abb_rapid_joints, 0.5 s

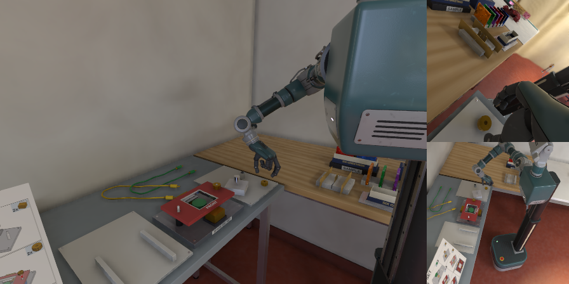R joints 26 82 -61 102 92 -90 -153, 250 -415 62, 1 0 -100, -98 17 -1, 51, tips 15 14 124, 24 79 126, 6 79 125, -10 40 66, -22 39 60. Torso joints 855. Base. Camera 185 488 477, 29 -91 -31, -95 -30 -1
MoveAbsJ [26.0,81.9,-60.9,102.0,92.0,-90.4,-152.6], vmax, fine, tool0;
g_MoveTo 50.8;
Set_thumb [14.5,13.7,124.4];
Set_index [24.1,79.4,125.7];
Set_middle [6.1,79.5,125.3];
Set_ring [-9.9,39.9,65.9];
Set_little [-21.5,38.8,59.6];
Set_torso [855.2];
Set_base [0.0,0.0,0.0];

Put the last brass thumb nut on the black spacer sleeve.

MoveAbsJ [25.2,79.6,-61.6,99.8,90.5,-89.3,-152.7], vmax, fine, tool0;
g_MoveTo 40.5;
Set_thumb [14.5,18.7,124.4];
Set_index [24.1,73.4,125.8];
Set_middle [6.1,74.5,125.3];
Set_ring [-9.9,39.8,65.9];
Set_little [-21.0,39.1,59.7];
Set_base [0.1,0.1,0.0];
